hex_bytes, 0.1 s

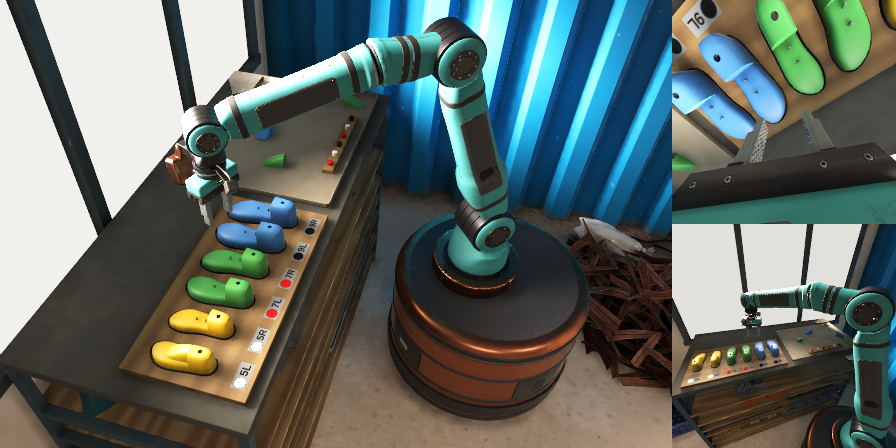R -259 911 973, 0 100 -1, -61 -1 -79, 48. Camera 1025, 1 70 72, 100 -1 0

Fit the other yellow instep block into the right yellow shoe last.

7216E381E8078098838F6
